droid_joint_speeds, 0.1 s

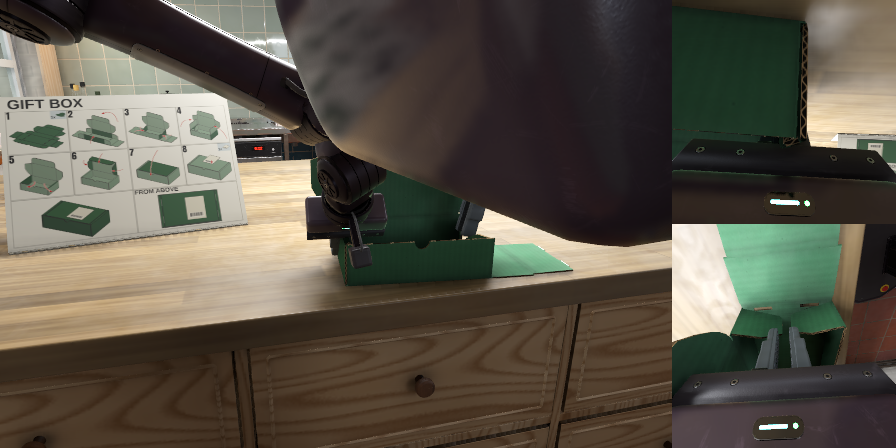R joints 95 59 -112 110 -60 1 63, 446 -212 59, 8 21 -97, -97 23 -3, 13. L joints 82 16 -114 99 -42 -51 146, 517 -28 26, 67 -16 -72, 22 98 -1, 9. Torso joints 814. Base. Camera -106 181 268, 91 -29 -30, -31 -95 -2

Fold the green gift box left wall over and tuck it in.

[0.05, 0.10, 0.03, 0.21, 0.02, -0.22, 0.07, 0.82, 0.04, 0.09, 0.15, 0.14, -0.26, -0.02, 0.09, 0.94, 0.000, -0.001, -0.001, -0.01]
